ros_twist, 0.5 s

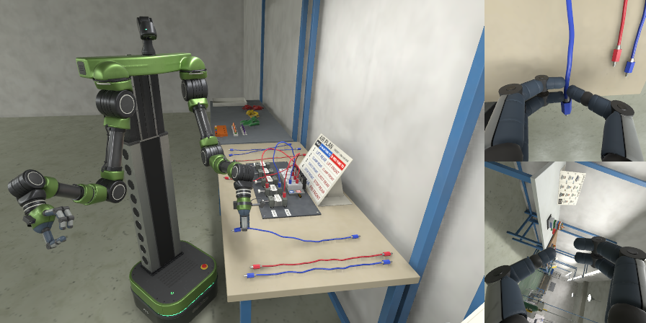R 404 -612 281, 97 18 -16, 8 42 91, 24, tips 0 -21 130, 12 20 130, -12 20 131. L 656 -75 90, 6 -2 -100, 62 -78 5, 1, tips 0 10 130, 12 -8 131, -12 -8 131. Base. Camera 1221 -803 804, -57 72 -40, 78 62 0

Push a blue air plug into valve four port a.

right_twist: {linear: {x: 0.000, y: 0.000, z: 0.000}, angular: {x: 0.00, y: 0.00, z: 0.00}}
right_gripper: {position: 0.024}
right_thumb: {thumb_x: 0.000, thumb_y: 0.000, thumb_z: 0.000}
right_index: {index_x: 0.000, index_y: 0.000, index_z: 0.000}
right_middle: {middle_x: 0.000, middle_y: 0.000, middle_z: 0.000}
left_twist: {linear: {x: 0.014, y: -0.013, z: 0.242}, angular: {x: 0.01, y: -0.53, z: -0.44}}
left_gripper: {position: 0.000}
left_thumb: {thumb_x: 0.000, thumb_y: -0.003, thumb_z: -0.004}
left_index: {index_x: 0.000, index_y: 0.004, index_z: -0.003}
left_middle: {middle_x: 0.000, middle_y: 0.003, middle_z: -0.001}
cmd_vel: {linear: {x: 0.000, y: 0.000}, angular: {z: 0.000}}
